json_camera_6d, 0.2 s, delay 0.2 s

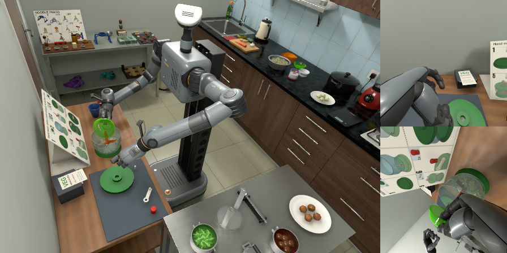R -480 -45 1320, 29 25 -92, -11 97 22, 0, tips 16 40 124, 24 55 125, 6 53 125, -13 42 57. L -309 150 1087, -48 42 77, 62 -47 64, 21, tips 17 -20 107, 26 -72 109, 6 -44 75, -13 -40 66. Base. Camera 1892, 12 -74 -66
{"right": {"position": [-0.480, -0.045, 1.320], "rotation": [-0.950, -0.038, -0.309, -0.111, 0.968, 0.223], "gripper": 0.000, "thumb": [0.016, 0.040, 0.124], "index": [0.024, 0.055, 0.125], "middle": [0.006, 0.053, 0.125], "ring": [-0.013, 0.042, 0.057]}, "left": {"position": [-0.309, 0.150, 1.087], "rotation": [-0.626, -0.779, 0.036, 0.616, -0.465, 0.636], "gripper": 0.021, "thumb": [0.017, -0.020, 0.107], "index": [0.026, -0.072, 0.109], "middle": [0.006, -0.044, 0.075], "ring": [-0.013, -0.040, 0.066]}, "base": [0.000, 0.000, 0.000]}

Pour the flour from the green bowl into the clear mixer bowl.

{"right": {"position": [-0.483, -0.045, 1.324], "rotation": [-0.964, -0.026, -0.263, -0.080, 0.977, 0.198], "gripper": 0.000, "thumb": [0.022, 0.075, 0.105], "index": [0.023, 0.037, 0.117], "middle": [0.006, 0.035, 0.114], "ring": [-0.013, 0.041, 0.057]}, "left": {"position": [-0.309, 0.150, 1.087], "rotation": [-0.626, -0.779, 0.036, 0.616, -0.466, 0.635], "gripper": 0.021, "thumb": [0.017, -0.021, 0.108], "index": [0.026, -0.072, 0.108], "middle": [0.006, -0.044, 0.075], "ring": [-0.013, -0.041, 0.066]}, "base": [0.000, 0.000, 0.000]}
